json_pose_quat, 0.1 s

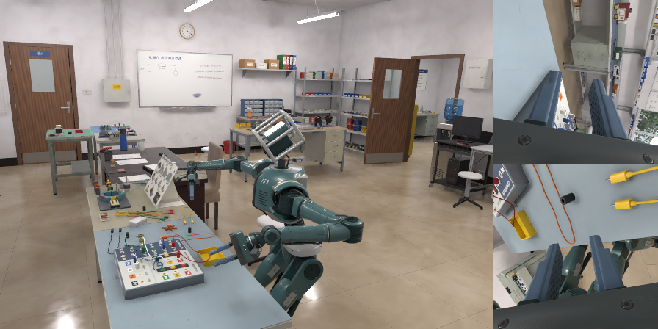R 443 -416 152, 3 71 -70, -4 -70 -72, 30. L 398 502 233, 93 1 -36, 35 -25 90, 30. Base. Camera 518 1664 846, -18 -96 -23, -98 18 2
{"right": {"position": [0.443, -0.416, 0.152], "rotation": [0.388, -0.921, 0.024, -0.005], "gripper": 0.030}, "left": {"position": [0.398, 0.502, 0.233], "rotation": [0.345, 0.651, 0.504, 0.451], "gripper": 0.030}, "base": [0.000, 0.000, 0.000]}

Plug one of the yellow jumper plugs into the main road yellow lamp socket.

{"right": {"position": [0.442, -0.411, 0.142], "rotation": [0.388, -0.916, -0.092, -0.045]}}
